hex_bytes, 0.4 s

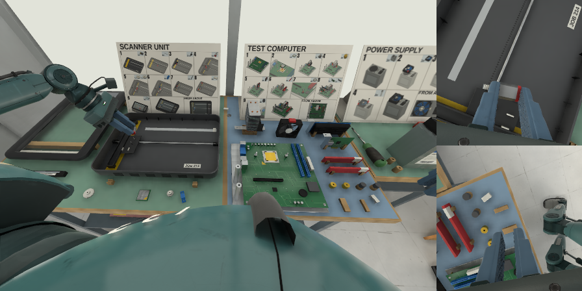R 446 314 152, 0 100 0, -18 0 -98, 13. L -306 390 406, 47 88 7, 16 0 -99, 25. Base. Head 14 50. Camera 495, 0 77 64, 100 0 0

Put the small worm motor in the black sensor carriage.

800800800800800800E195168A28BD73D7F49B3FF2800800800800800
